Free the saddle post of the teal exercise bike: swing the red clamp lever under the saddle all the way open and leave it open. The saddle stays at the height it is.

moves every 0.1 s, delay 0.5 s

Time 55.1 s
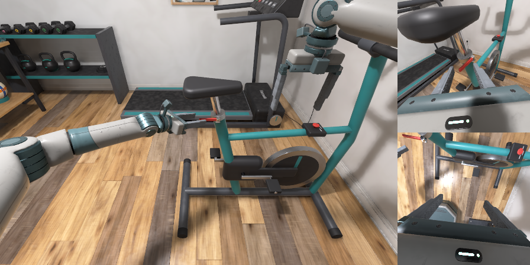C540 R581581381500600500600500500128e632525313 L505624425570534562566500425060e396584326

L525512511
L519506496
L512503481
L509501466
L512500457
R500499498 L517500455
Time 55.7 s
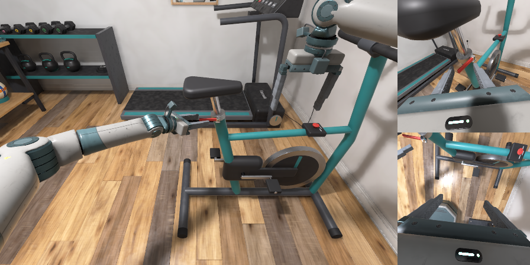C540 R581581381500600500600500500128e632525313 L510627429570535562567499426060e402585329

R500499499 L522500460500501499500
L523499469
R499499500 L524499475
L522499481
L521499486
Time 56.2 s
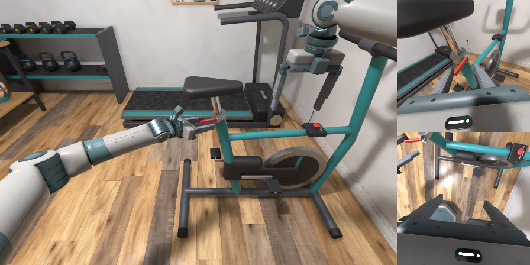C540 R581581381500600500600500500128e632525313 L515629422569535564568500426061e404597324

L517499490
L513499494
L508499496
hold
R500499499
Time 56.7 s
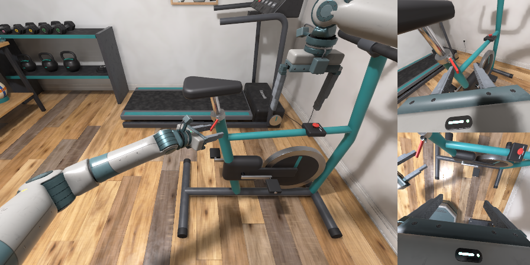C540 R581581381500600500600500500128e632525313 L524629410569534563567500426061e406608320

R501499498
hold
hold
L498499492500502500521
L487499486500502500540
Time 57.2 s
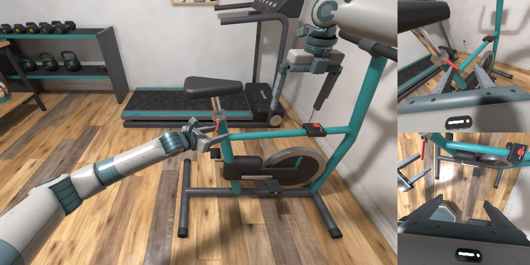C540 R581581381500600500600500500128e632525313 L528629408569534564568500427062e410611319

L470499476500502500540
L456498468500501500527e452497478
R498499499 L454499463
R498499500 L458499464
L472499475
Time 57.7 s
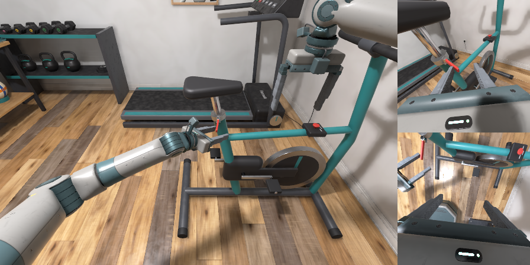C540 R581581381500600500600500500128e632525313 L528629408568534564569500427070e410612319

L486499487
hold
hold
hold
hold
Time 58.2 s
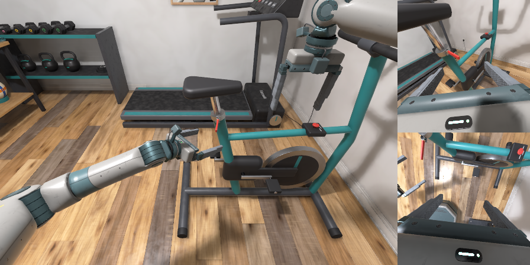C540 R581581381500600500600500500128e632525313 L513629395569534564568500426128e393612310

hold
hold
hold
L500499499
hold
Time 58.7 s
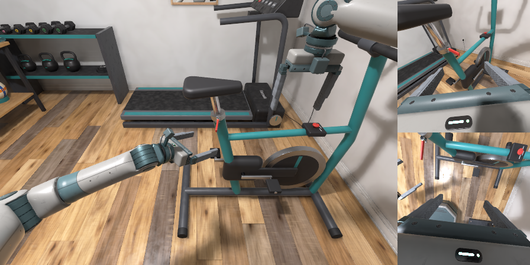C540 R581581381500600500600500500128e632525313 L509629392569534563567500426128e389612307

hold
R499499499
hold
hold
hold
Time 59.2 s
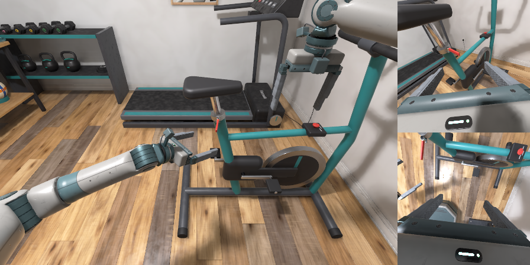C540 R581581381500600500600500500128e632525313 L509629392569534563567500426128e389612307

done
